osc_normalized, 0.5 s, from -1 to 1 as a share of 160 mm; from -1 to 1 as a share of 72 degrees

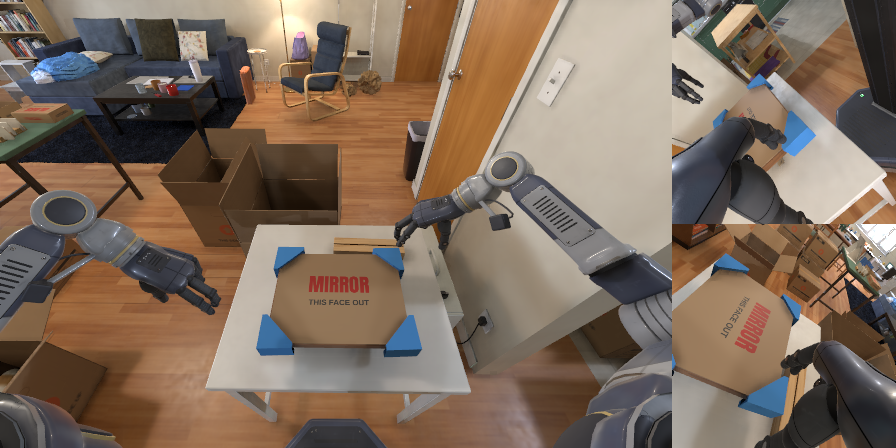R 512 -210 230, -1 1 -100, 16 99 1, 88, tips 15 -4 125, 23 99 127, 6 98 125, -10 40 66, -22 39 60. L 352 299 238, 0 0 -100, 17 98 0, 92, tips 15 6 125, 23 -100 126, 7 -101 125, -10 -40 66, -21 -39 59. Base. Head 0 46. Camera 114 0 707, 70 0 -72, 0 -100 0

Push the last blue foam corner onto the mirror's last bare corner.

[-0.473, 0.070, -0.189, -0.001, -0.008, 0.308, -0.39, 0.001, 0.039, 0.001, -0.003, -0.032, 0.000, 0.000, -0.031, 0.000, 0.000, 0.000, 0.000, 0.000, 0.000, 0.000, 0.000, 0.000, 0.000, 0.000, 0.000, 0.000, -0.91, 0.000, 0.000, 0.000, 0.000, 0.000, 0.000, 0.000, 0.000, 0.000, 0.000, 0.000, 0.000, 0.000, 0.000, 0.000, 0.000, 0.000, 0.000, 0.000, 0.000]
